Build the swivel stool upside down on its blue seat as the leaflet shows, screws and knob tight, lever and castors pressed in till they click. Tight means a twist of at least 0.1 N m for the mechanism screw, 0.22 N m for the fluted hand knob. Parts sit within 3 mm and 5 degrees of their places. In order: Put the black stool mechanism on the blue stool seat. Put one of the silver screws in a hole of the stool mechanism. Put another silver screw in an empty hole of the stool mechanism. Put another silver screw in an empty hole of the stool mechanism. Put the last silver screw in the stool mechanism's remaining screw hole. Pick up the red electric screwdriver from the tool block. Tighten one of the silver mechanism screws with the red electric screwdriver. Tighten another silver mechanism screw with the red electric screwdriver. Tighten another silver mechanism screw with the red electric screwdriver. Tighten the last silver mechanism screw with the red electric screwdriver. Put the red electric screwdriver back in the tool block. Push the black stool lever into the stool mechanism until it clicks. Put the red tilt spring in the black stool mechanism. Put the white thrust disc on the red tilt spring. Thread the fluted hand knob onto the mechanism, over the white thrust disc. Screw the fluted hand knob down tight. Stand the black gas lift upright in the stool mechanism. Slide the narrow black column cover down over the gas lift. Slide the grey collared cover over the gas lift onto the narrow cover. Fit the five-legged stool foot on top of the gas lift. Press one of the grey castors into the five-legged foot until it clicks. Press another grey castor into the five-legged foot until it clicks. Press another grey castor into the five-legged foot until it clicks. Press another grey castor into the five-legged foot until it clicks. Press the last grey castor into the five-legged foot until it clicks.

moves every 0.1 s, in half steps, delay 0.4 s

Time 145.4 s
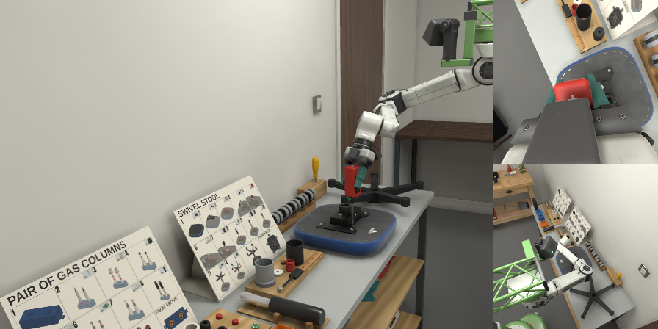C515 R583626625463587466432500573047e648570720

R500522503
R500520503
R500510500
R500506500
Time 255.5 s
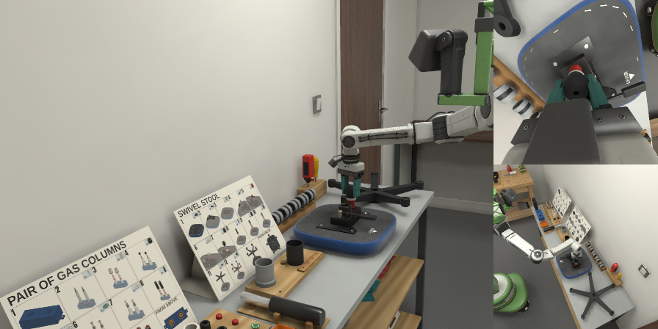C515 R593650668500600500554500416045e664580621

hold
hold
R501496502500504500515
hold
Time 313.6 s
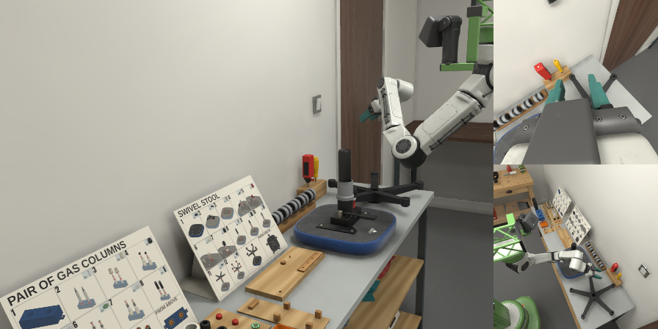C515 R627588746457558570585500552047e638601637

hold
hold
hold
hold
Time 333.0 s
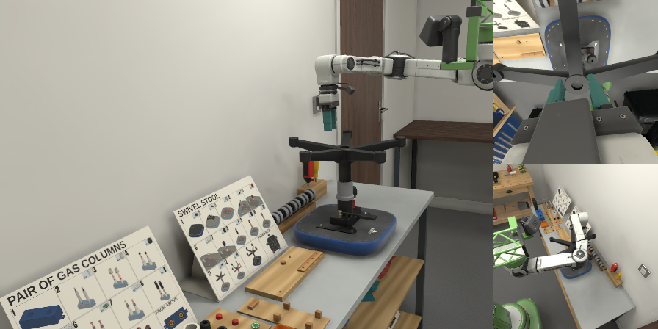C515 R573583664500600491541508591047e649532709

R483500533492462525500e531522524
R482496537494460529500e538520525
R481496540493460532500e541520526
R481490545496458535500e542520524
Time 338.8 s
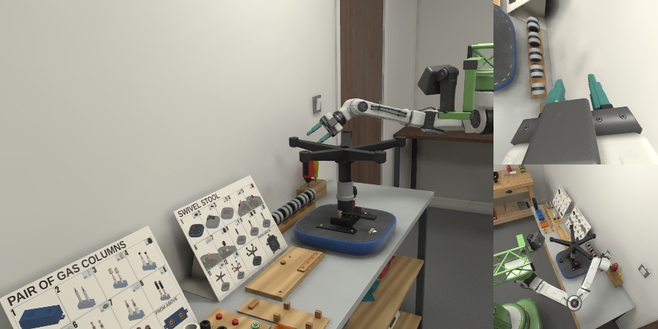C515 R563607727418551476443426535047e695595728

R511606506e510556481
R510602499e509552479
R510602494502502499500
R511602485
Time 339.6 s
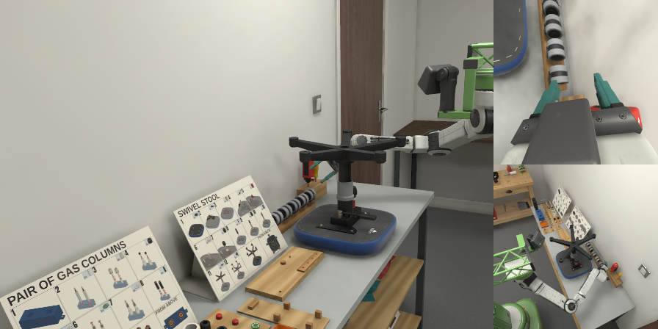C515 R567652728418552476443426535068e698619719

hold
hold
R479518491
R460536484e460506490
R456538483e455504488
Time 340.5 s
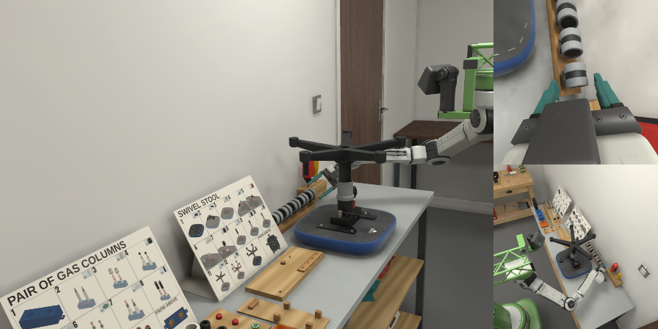C515 R562665725418552476443426535068e692624715

hold
hold
R500498500500500500460
R500500500500500500460
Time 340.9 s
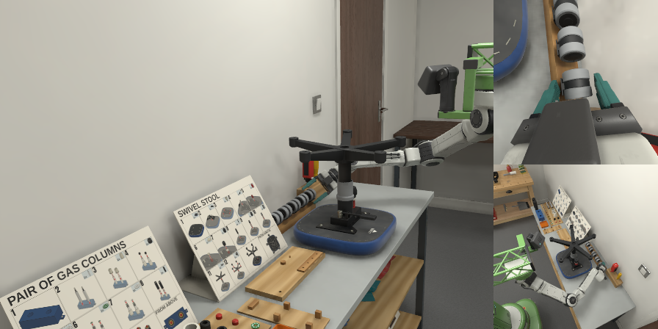C515 R556669723418552476443426535068e686624714

R500500500500500500460
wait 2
R500498500500500500460
R502500499500500500460
R502500499500500500490
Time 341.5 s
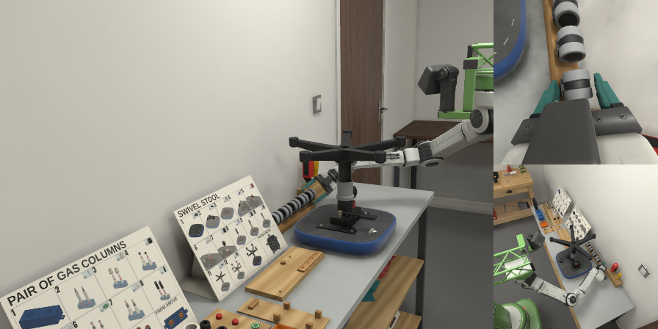C515 R556669723418552476443426535062e686624714

R502500499500500500490
R500500500500500500490
hold
hold
hold
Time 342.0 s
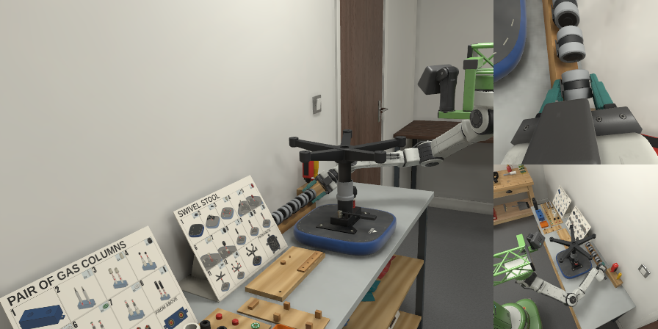C515 R556669723418552477443426535054e686624713

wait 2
R502484499
R502468499
R500456500
R503452503
R515428508e522470523
R527404513e535458531
R530392516e533452532
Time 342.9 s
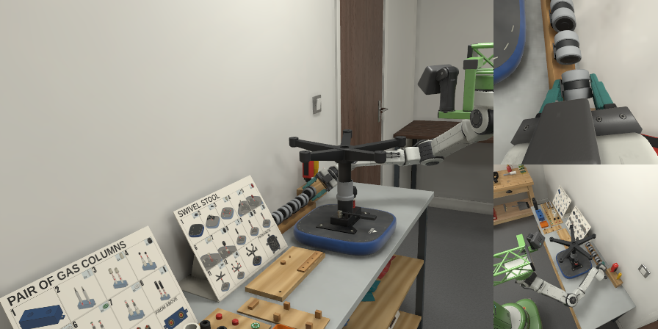C515 R556664723418552477443426535054e687623715

R525390513e525450529
R515388508e517448525
R508386503e507444523
R504386502e501438523
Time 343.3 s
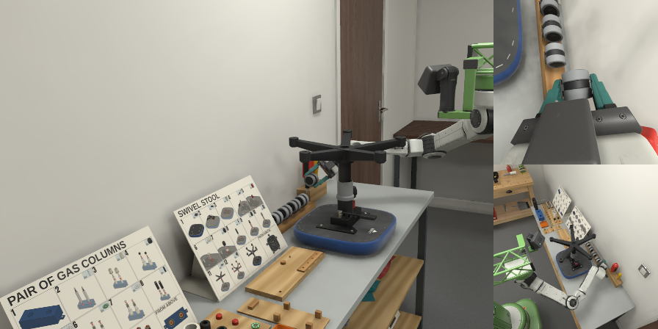C515 R561646726418552477443426535054e693615720

R503386500e499438520
R502386499e493438517
R499384498e490436513
R500384500e489432512
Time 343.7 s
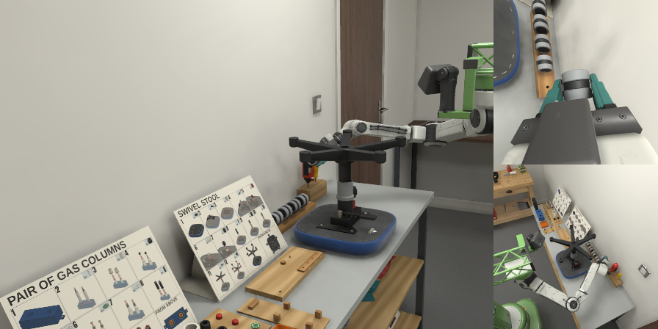C515 R563622727418552477443426535054e696603725

R499386498e487430509
R498386494e485434505
R494390487498504501500e486436502
R485404468500514500500e484436500
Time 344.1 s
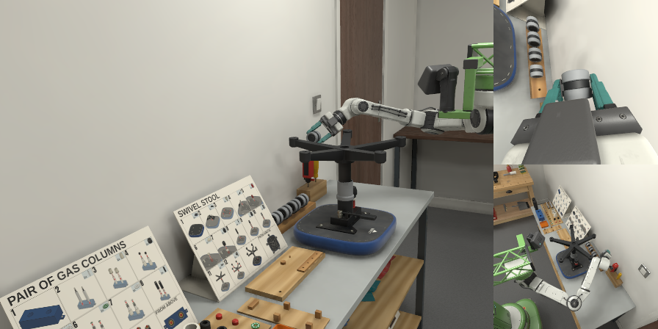C515 R563598727418552477443426535054e694590729

R473422444499524498500e475436495
R462452422499532498500
R458476412499536498500
R457494405497538500500
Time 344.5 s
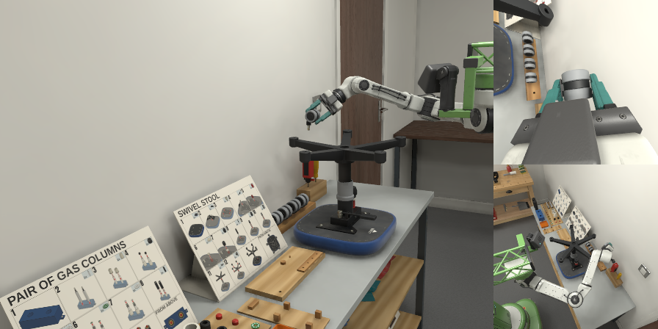C515 R562575724417552480445426538054e691575729

R457502405497540500500
R457504405498540501500
R456502406498538501500
R453510406499530498500e399480444
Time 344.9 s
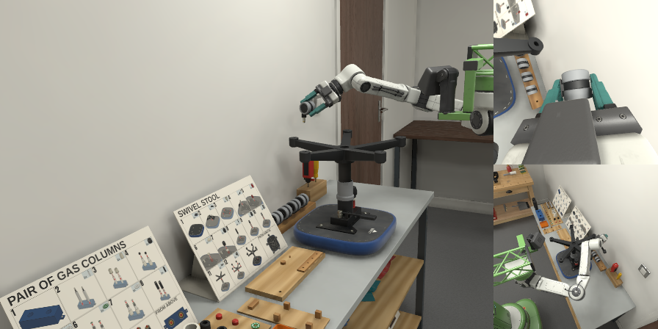C515 R553569706415553501455427551054e681567726

R454514413499520498500e413482445
R470510444
R490504479
R502498499500500500500
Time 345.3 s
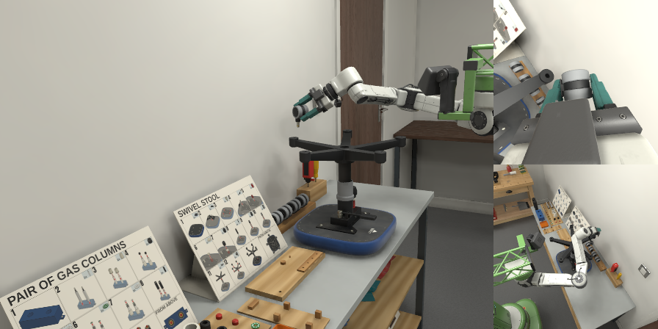C515 R544570686418553522470428562054e661565717

hold
R500500500
R500506500499500498500
R498518501496502498500
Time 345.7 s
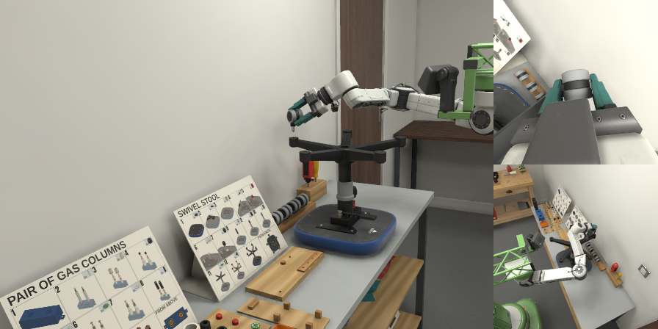C515 R540572679419554525472428564054e654564712

R498524501494504500500
R498522501
R500516500
R501514502
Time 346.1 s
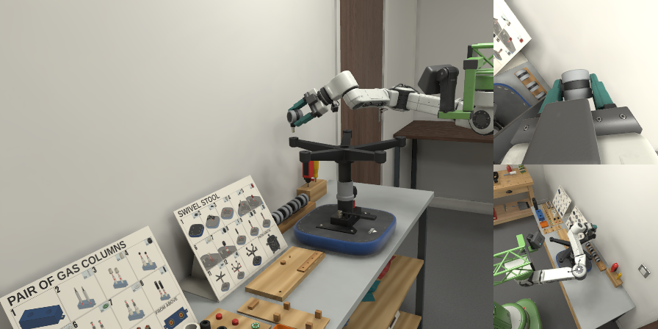C515 R539574679420555525472429565054e654565712

R503514500
R502514499499500498500
R499514498
R500514500
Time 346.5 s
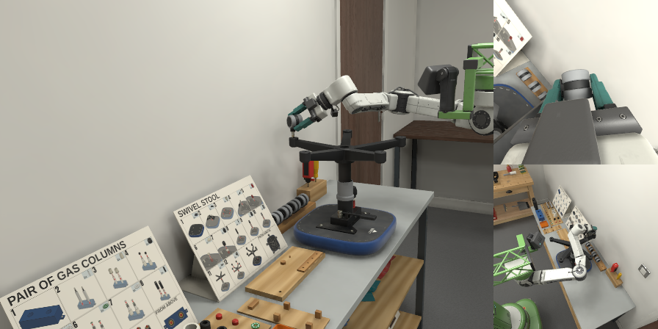C515 R539578679420555525473430566054e653568713

R500510500
hold
R500500500
hold
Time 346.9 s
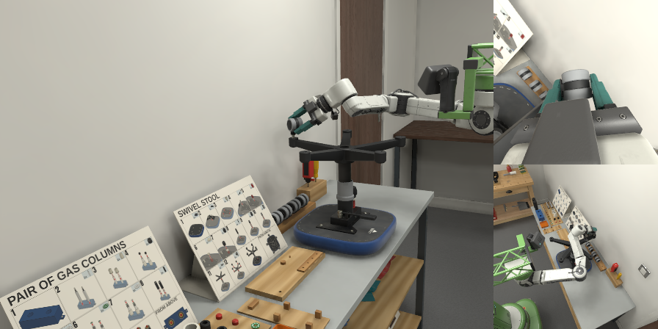C515 R539581679421555525472431566054e653570713

hold
R502504499
R503510500
R498512501499500498500
R494510505496500495500
R491510505496500493500
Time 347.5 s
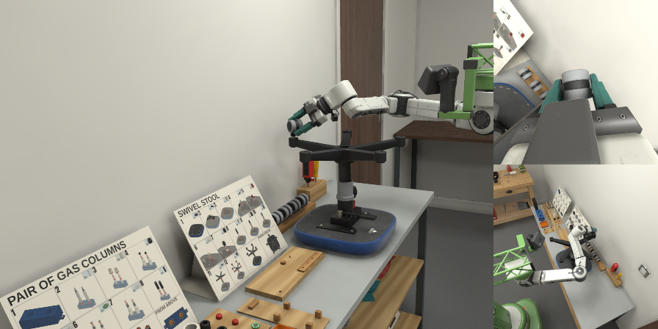C515 R539582679421555525472431566054e653571713

R490508506496500493500
R493510504e499492498
R497512503e500500500
R500516503499500498500
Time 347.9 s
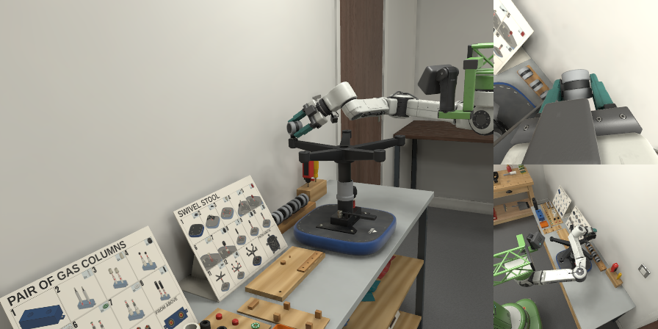C515 R539584680422557524471432567054e653571713

R498520501
R498524501
R498526501
R500524500496500495500
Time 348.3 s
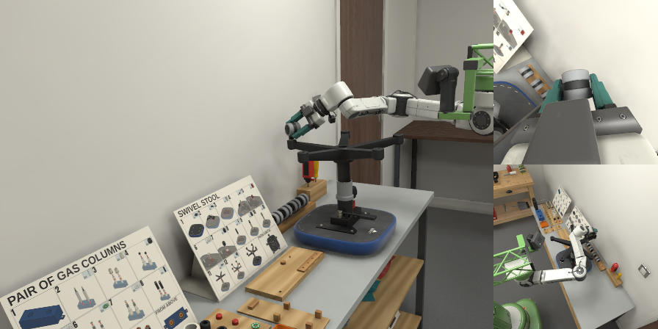C515 R537585681423559524470433568054e652571712

R500522500
R502512499
R503502497497500497500
R506494495500500500500
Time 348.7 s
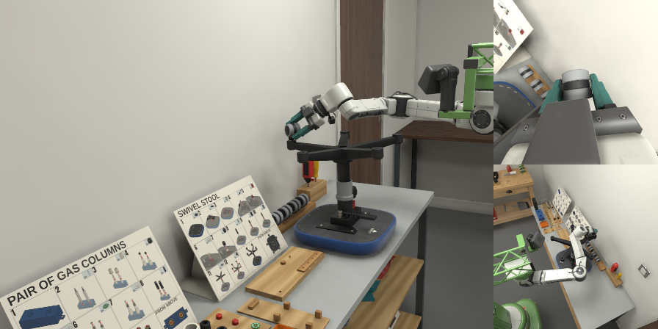C515 R537586681422558524470433568054e652572712

R510488494501500504500
R513486494502500506500
R513482491502500506500
R512480492
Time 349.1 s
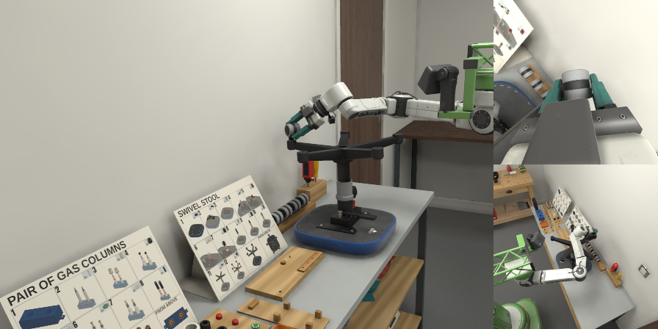C515 R537585681423559523469433568054e652571712

R510480494e504482502
R506484498
hold
hold
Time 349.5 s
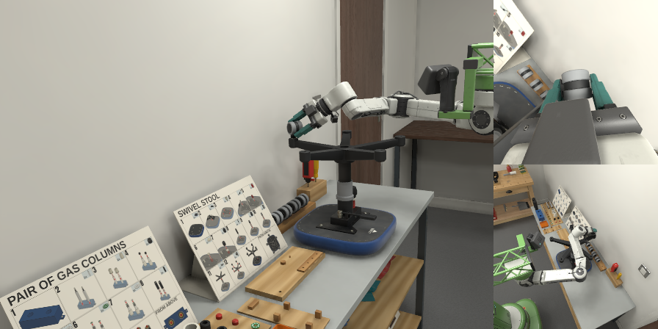C515 R540583679420555525472430566054e654571713

R498496501
R497502503
R494506502
R494510502501500502524
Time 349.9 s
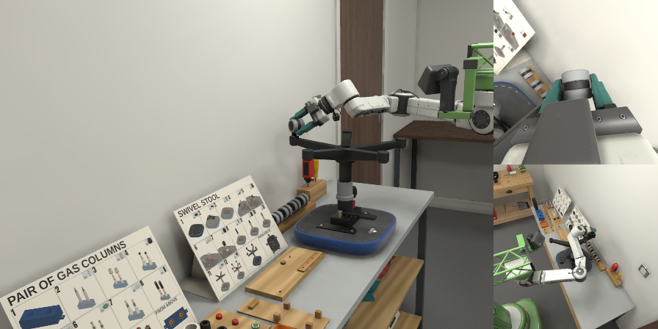C515 R541581678421555525472431566054e654569713

hold
hold
hold
hold
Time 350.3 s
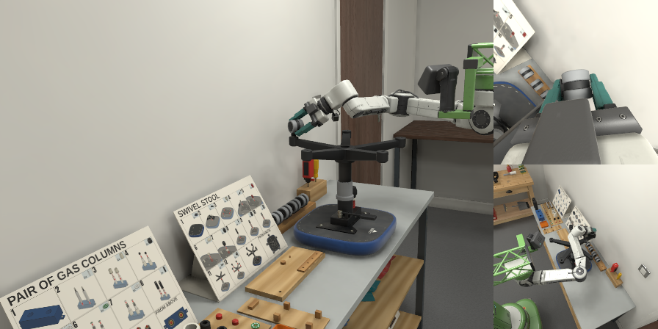C515 R540582679421556524472431566054e654570713

hold
hold
hold
R504498499
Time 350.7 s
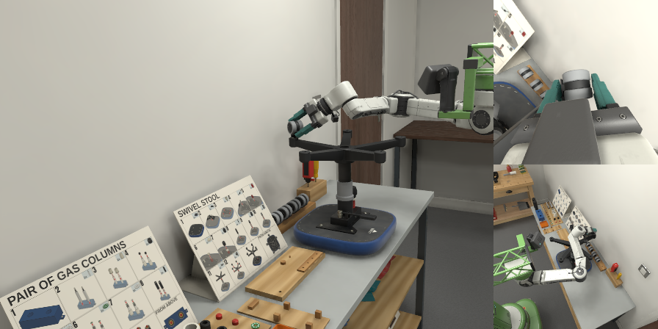C515 R540583679421556525472430566068e654571713

R523484493
R543470489
R553462488
R553462497500496500490e537472521
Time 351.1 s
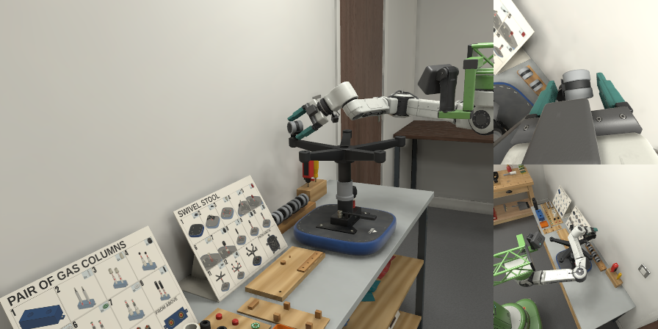C515 R540583679420555525472430566078e654571713

R545466530499484498500
R536474566496474498500
R527482590496468498500
R523484597496464498500
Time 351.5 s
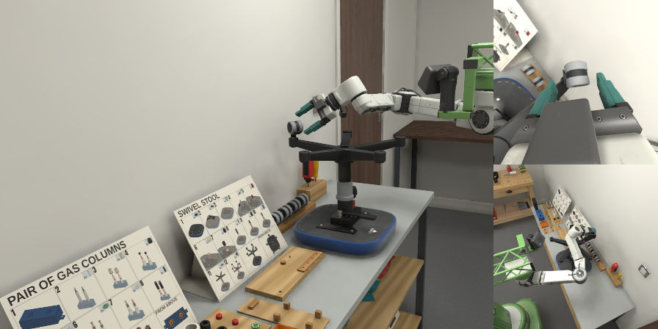C515 R550576677420555524472430566078e660567717

R520484599496464498500
R520486599496466498500
R520492596496466498500
R521500595496466498500
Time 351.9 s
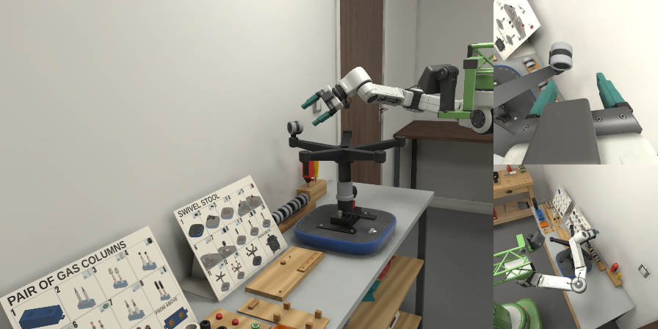C515 R556572694418557505457432560078e677568725

R520524588497468500500
R517550575497472500500e503536503
R512580551499480498500e503548500
R506594529500488500500e507558499
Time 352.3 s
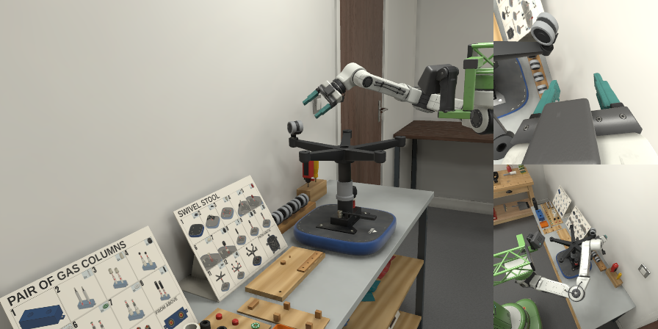C515 R561570714420558483442435549068e687570728

R502606511e511564498
R501608504e513564497
R502606499e513564494
R500606500e509560492
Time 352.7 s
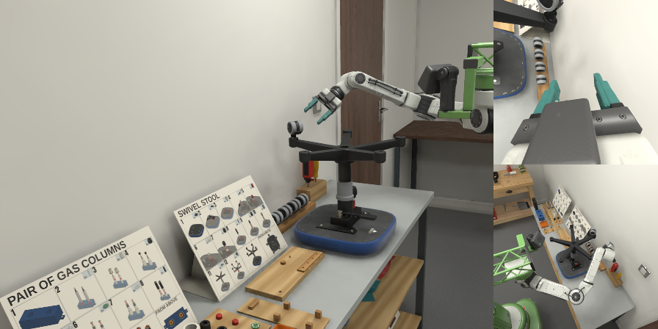C515 R563585726424557470435435541068e688580728

R500606500e506558489
R500608500e507560486
R502608499e505558485
R502608499
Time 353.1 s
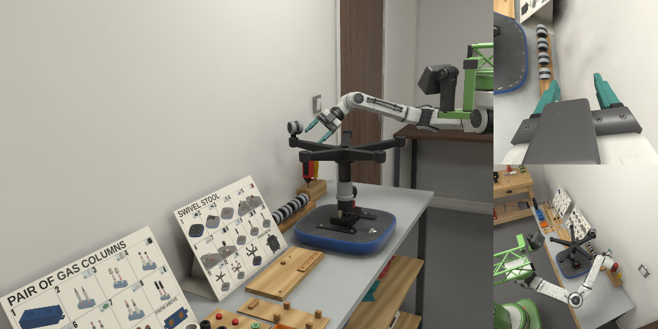C515 R563608727424557469435435540068e690594727

R500606500
R498606494
R493600477e495546478
R486590456
